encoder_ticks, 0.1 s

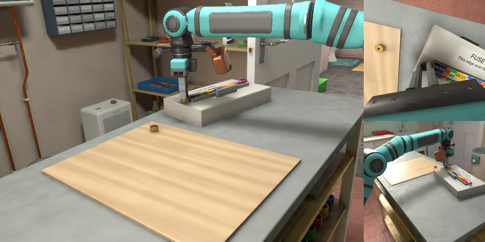R joints -14 31 58 0 90 165, 933 219 85, 0 0 -100, 49 -87 0, 13. Base. Camera 236 954 377, 65 -67 -35, -73 -68 -6
1887,2404,2710,2046,3074,3924,13,0,0,2048

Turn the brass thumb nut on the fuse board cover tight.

1887,2404,2710,2046,3074,3928,13,0,0,2048
